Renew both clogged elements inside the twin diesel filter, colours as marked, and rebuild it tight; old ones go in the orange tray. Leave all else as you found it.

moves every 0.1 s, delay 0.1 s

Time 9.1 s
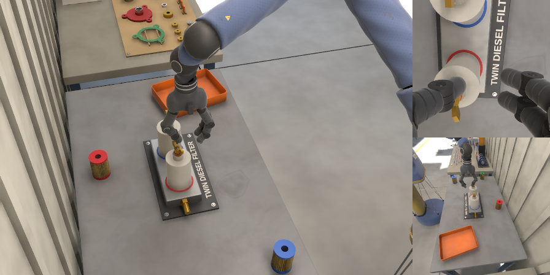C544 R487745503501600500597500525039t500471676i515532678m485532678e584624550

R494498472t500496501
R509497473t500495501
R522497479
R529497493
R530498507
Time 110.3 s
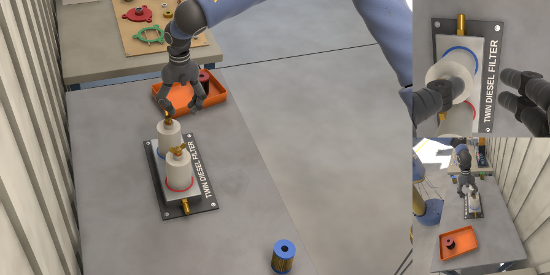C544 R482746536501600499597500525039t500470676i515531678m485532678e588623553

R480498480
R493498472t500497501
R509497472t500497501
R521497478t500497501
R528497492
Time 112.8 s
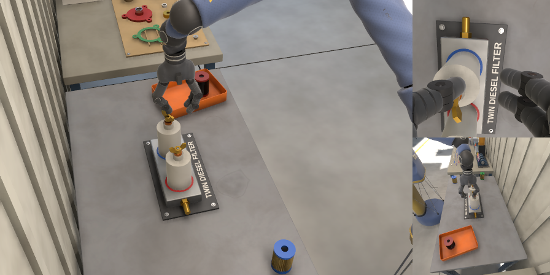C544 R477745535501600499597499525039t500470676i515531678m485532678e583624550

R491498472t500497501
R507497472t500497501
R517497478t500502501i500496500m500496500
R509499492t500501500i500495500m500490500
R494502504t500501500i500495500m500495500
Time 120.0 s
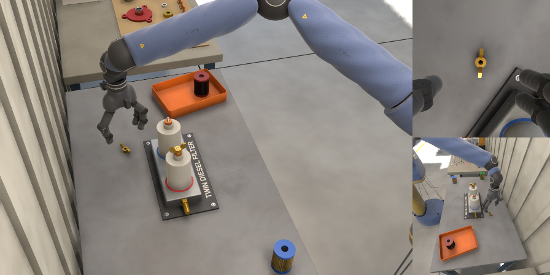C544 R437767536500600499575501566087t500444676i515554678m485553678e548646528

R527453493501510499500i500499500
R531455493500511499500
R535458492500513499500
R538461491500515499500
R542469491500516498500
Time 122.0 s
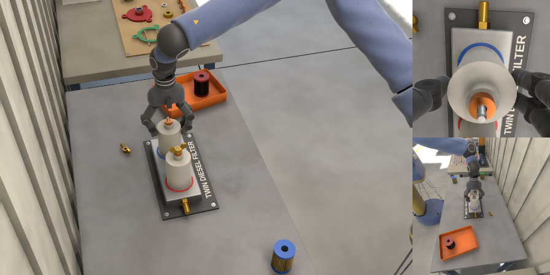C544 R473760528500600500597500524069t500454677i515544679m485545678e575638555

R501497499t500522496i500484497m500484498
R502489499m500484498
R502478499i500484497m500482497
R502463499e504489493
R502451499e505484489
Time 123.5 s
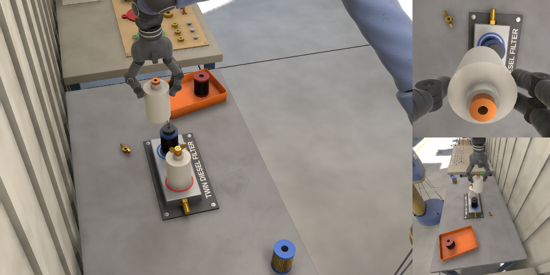C544 R464718522500600500597500524066t500455676i515543678m485544678e577617535

R472534477
R474537478
R476539480
R478541481e468532492
R480543483
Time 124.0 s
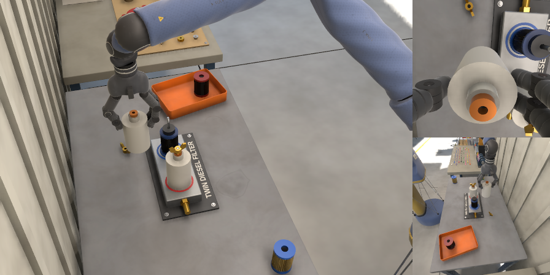C544 R448739510501600500597499524066t500455676i515543678m485544678e560628525

R482545485
R486545488
R490544490
R495537495
R499527498
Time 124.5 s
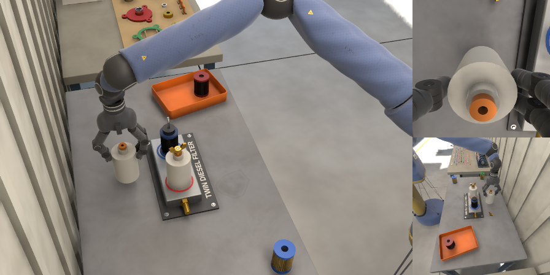C544 R439764503501600500597499524066t500455676i515543678m485544678e547642521

R502515500
R502508500t500516497i500488498m500487498
R502503499t500505499i500496499m500496499
Rt500499500i500501500m500501500
Rt500498500i500502500m500502500
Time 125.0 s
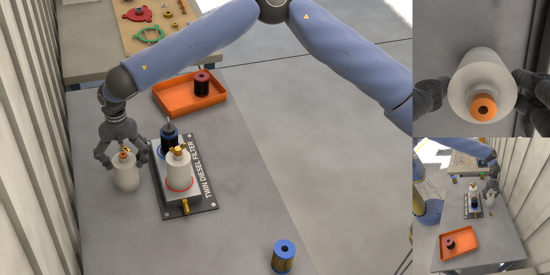C544 R439771503500600500597500524067t500455676i515544678m485545678e545647523

R501501500t500497500i500503500m500503500
Rt500496500i500504500m500504500
Rt500493500i500506500m500507500
Rt500495500m500504500
hold
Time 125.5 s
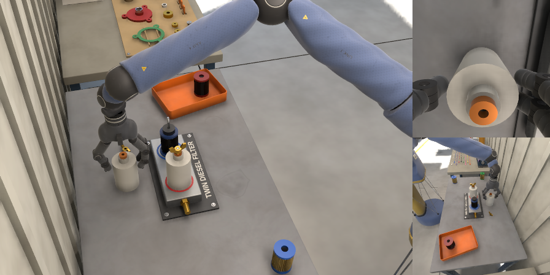C544 R439772503500600500597500524079t500449676i515549678m485551678e545648523

R502497500
R502497500
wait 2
R502488500
R502476499
R501462499
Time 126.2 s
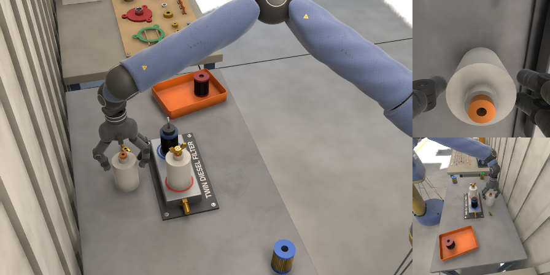C544 R439770503500600500597500524082t500447676i515551678m485552678e545646523

R502454500t500505500i500496500m500496500e504487491
R507451503i500495500m500495500
R514454509t500505500i500495500m500495500
R523458517t500505500i500495500m500495500
R532462523t500505500i500495500m500495500
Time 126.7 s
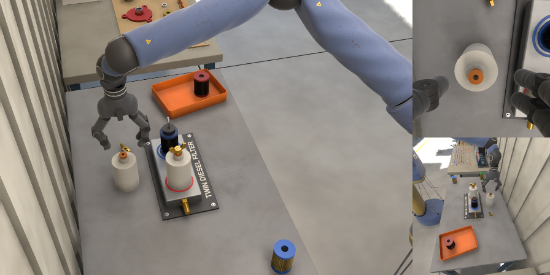C544 R442748505500600500597500524074t500451676i515547678m485548678e552635523

R537467527t500505500
R540472529t500502500
R542479530t500506500i500496500m500495500
R541487530t500499500i500499500m500499500e528497532
R534499525t500499500
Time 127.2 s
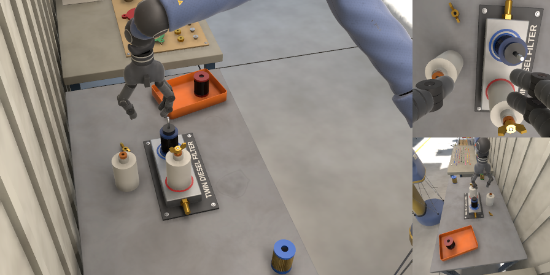C544 R462732520499600499597501524063t500457676i515542678m485543678e572625539

R526511518i500501500
R515517509m500501500
R506517503
R502510500
hold
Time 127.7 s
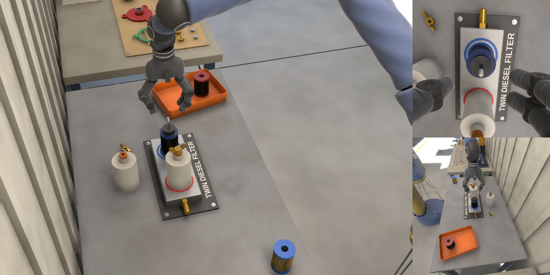C544 R473738528500600500597500524063t500456676i515542678m485542678e580628551

hold
hold
R501506499
R501516499
R501526500
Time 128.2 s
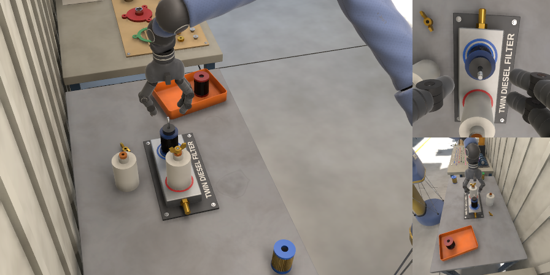C544 R473741528501600500597500524063t500456676i515542678m485542678e579630551

R502533500
R503536500
R502534499
R501524499
R502515499t500504500i500496500m500496500
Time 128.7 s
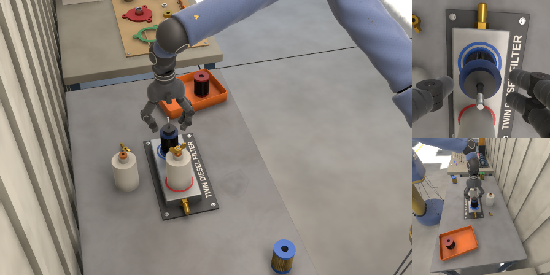C544 R473758528501600500597499524063t500456676i515542678m485542678e575637555

R502506500t500512500i500488500m500488500
R502501500
Rt500499500i500488500m500488500
Rt500503499i500499499m500499499
Rt500508498i500497499m500496499
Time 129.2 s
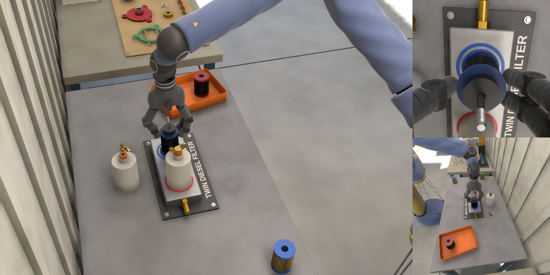C544 R473762528500600500597500524050t500461677i515534679m485534679e574639556

Rt500516497i500496498m500496498
Rt500515497i500493498m500492498
Ri500492498m500491498
R502493499i500491498
R502484499
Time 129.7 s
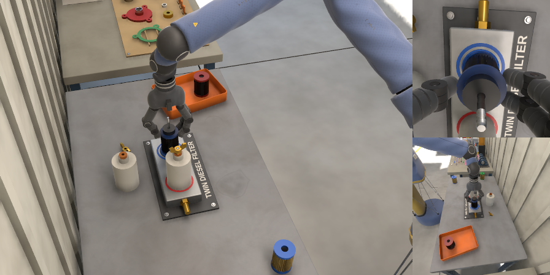C544 R473763528501600500597500524049t500462677i515534678m485534678e574640556

R502471499
R502458499
R502449499
R501446499e505479485
R501446499e504480483
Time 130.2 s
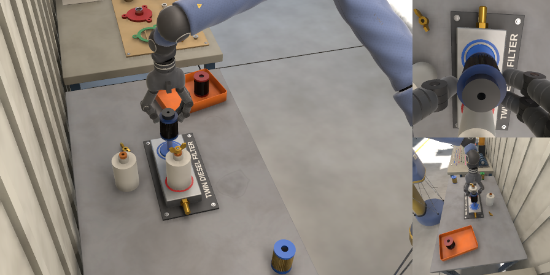C544 R473743528500600499597500524049t500462677i515534678m485534678e579631553

R501448499
R501454503500501500500
R501464510500504500500
R502478522500508499500
R502492536501512499500e500496496
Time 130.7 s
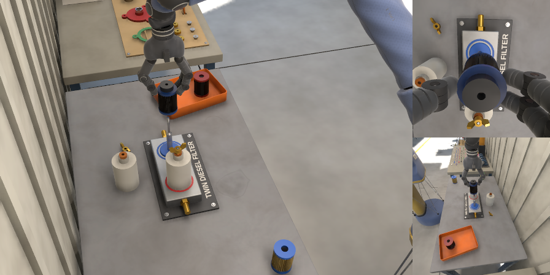C544 R473720531500600499598500520049t500462677i515534678m485534678e584620546

R502503545501515500500e500502503
R502509549501516500500e499512513
R503516549500516500500e496520518
R503520548500515500500e495521518
R503522546501515500500e495515511
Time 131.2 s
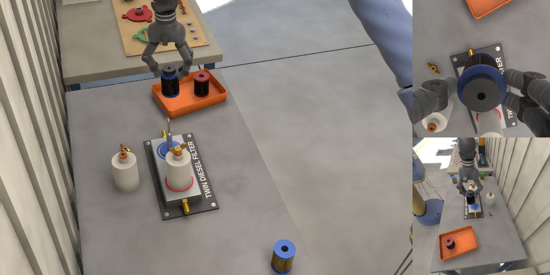C544 R474725556501600498600499492049t500462677i515534678m485534678e585623551

R503523545501515500500e494515510
R503524544501515501500e492522514
R503528544501515501500e492528518
R503530542501514500500e490530518
R503531540501513500500
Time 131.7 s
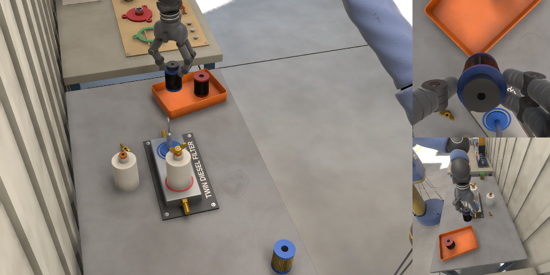C544 R475741581500600498593499464049t500462677i515534678m485534678e584633559

R502533538501513501500
R502535536501512501500
R503537532501510500500
R503539525501508500500
R502536516501506501500
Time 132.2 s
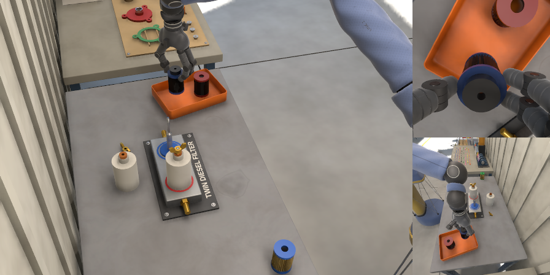C544 R476762601501600499583499445049t500462677i515534678m485534678e581648568

R502527507501503501500
R502517501
R502509499
R502504499t500507499i500496499m500495499
R502501499t500499500i500499500m500499500
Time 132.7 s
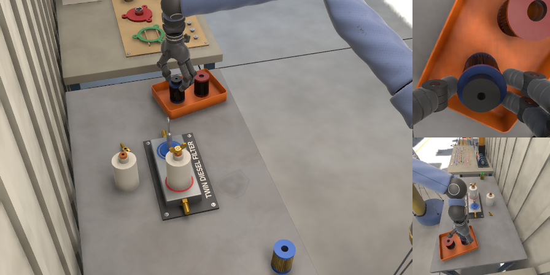C544 R476774604500600499581500441049t500462677i515534678m485534678e580657573

Rt500498500i500502500m500502500
R501498499t500497500i500503500m500503500
Rt500497500i500504500m500504500
Rt500494500i500507500m500507500
Rt500496500
hold
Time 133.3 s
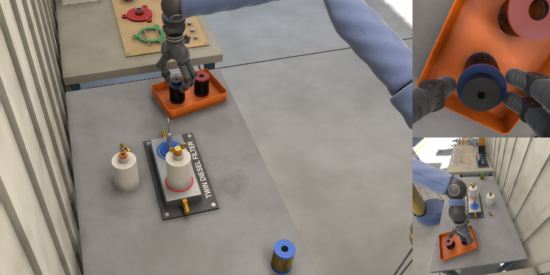C544 R476775604500600499581500441058t500458677i515538678m485539678e580657573

hold
R502488499i500502500
R502477499
R502465498i500501500
R503459495
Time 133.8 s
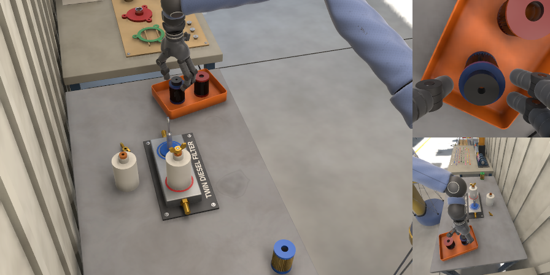C544 R476770604500600500581500441065t500455677i515543678m485543678e581655572

R508459485500498500500
R514462473500496499500
R519468463500494499500
R521474455500493500500
R522479453500493500500
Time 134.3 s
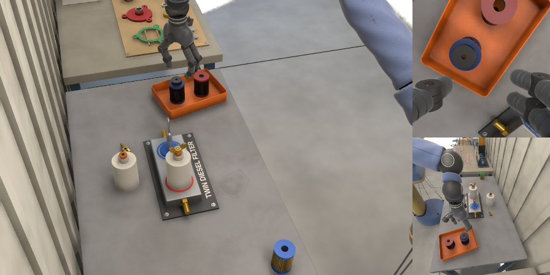C544 R480751594500600500584500446065t500455677i515543678m485543678e588641569

R523482452499494499500e516481496
R523485451499493499500e514477490
R524487450499493499500e513482493
R524489450499493499500e512489498
R524491450499493499500
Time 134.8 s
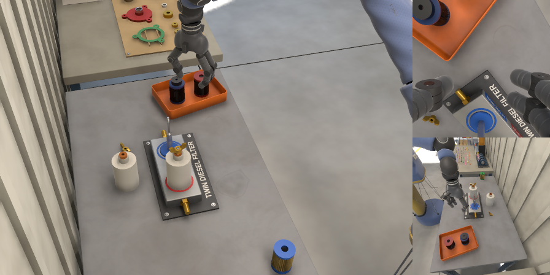C544 R493741565500600500591500458065t500455677i515543678m485543678e603627567

R524493450499493499500
R524493450499493500500
R524494449499493500500
R524495449499492499500
R524496449499492499500
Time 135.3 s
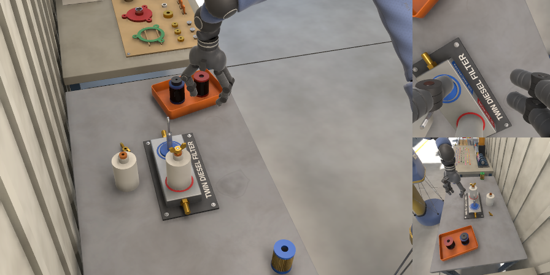C544 R504738540499600501595501469065t500455677i515543678m485543678e609624567

R523497449499493499500
R524497449499493499500
R524498449499493499500
R524499449498493499500
R524500449498493499500e489507500
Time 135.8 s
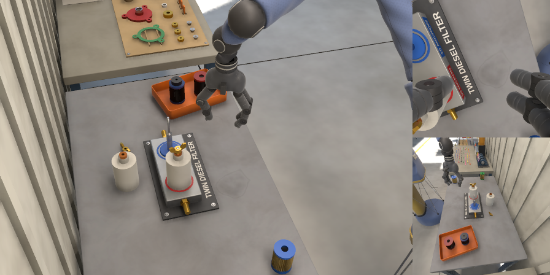C544 R516737513500600501599500483065t500455677i515543678m485543678e609621564

R524501449499493500500e487506498
R524502449499492500500
R524502449499492499500
R524503449499493499500
R524505449498493499500
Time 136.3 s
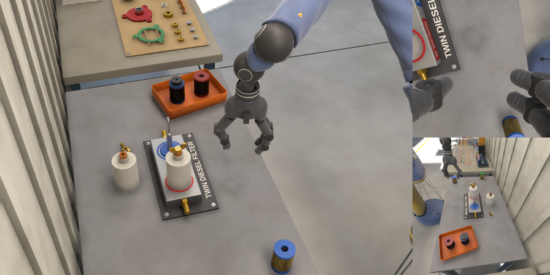C544 R528738485500600501600500497065t500455677i515543678m485543678e603619559

R524506449498493499500
R524507450499493499500
R524509449499493500500
R523511449498493500500e471503479
R523513451498493499500e470504477
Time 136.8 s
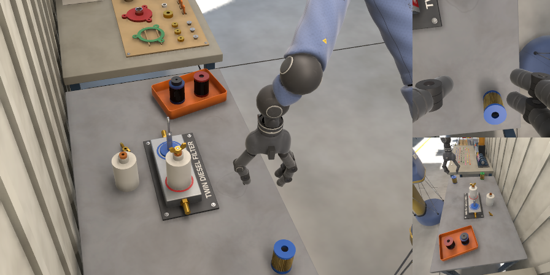C544 R542743455499600501599500511065t500455677i515543678m485543678e589613542

R522517453498493499500e471500469
R522521454498493499500
R519527460498494499500
R515532469498496500500
R509529482498498500500e468521488
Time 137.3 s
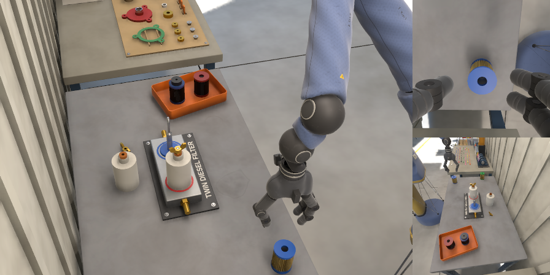C544 R551753434500600501597500522065t500455677i515543678m485543678e577610524

R504521493e471530506
R501511500e482523511
Re494510506
R502498498
R502498497500500500500
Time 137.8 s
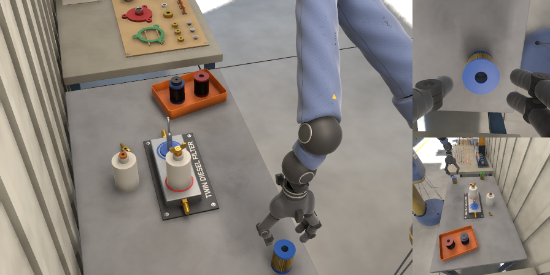C544 R553763430500600500597500524065t500455677i515543678m485543678e566618521

R501500498
R501506498e488515505
R502512498e478528507
R502520498e471538508
R502524498e473534503
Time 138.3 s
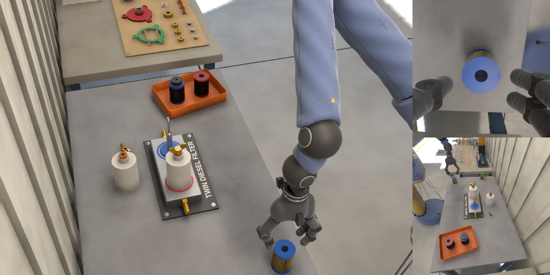C544 R553765428500600500597500524065t500455677i515543678m485543678e562624522

R502520499e483522500
R502512499t500504500i500496500m500496500
R503506499t500512500i500488500m500488500
Rt500512500m500488500
R501499500t500513500i500488500m500488500
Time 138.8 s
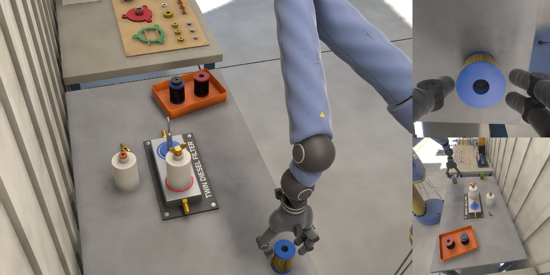C544 R554775428500600500597500524058t500459677i515540678m485540678e553633521

Rt500502500i500499500m500500499
Rt500505498i500496499m500498499
Rt500509497i500493498m500495498
Rt500511496i500491497m500492498
R501499500i500491498
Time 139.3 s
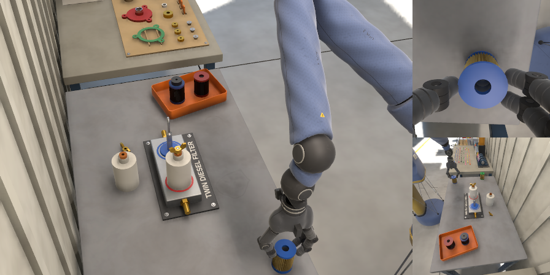C544 R553775428500600500597500524049t500464677i515536678m485535678e553633521

R501500500i500490498
R501500500
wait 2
R501490500
R499478501
R494465507
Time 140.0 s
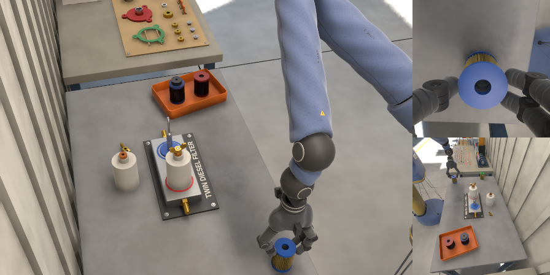C544 R553773428501600500597500524049t500464676i515536678m485534678e554633522

R489457515
R482456524e526498538
R477460529e524503538
R473465532e522505535
R471467534e521505530
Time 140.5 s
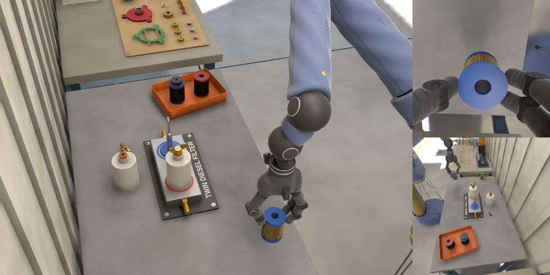C544 R544752440501600499597500524049t500464676i515536678m485534678e568629539

R471470535e519506527
R470472536e519503522
R469474537e525487512
R469475538e531472501
R469476538e528474499
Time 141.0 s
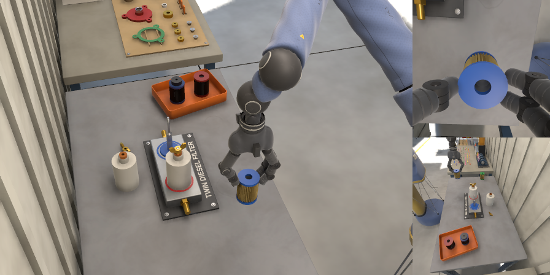C544 R527737460501600498597499524048t500464676i515536678m485534678e580630553

R468477539e525476495
R466479540e519481495
R466480541e511490497
R467482541e505496499
R467483541e501496497
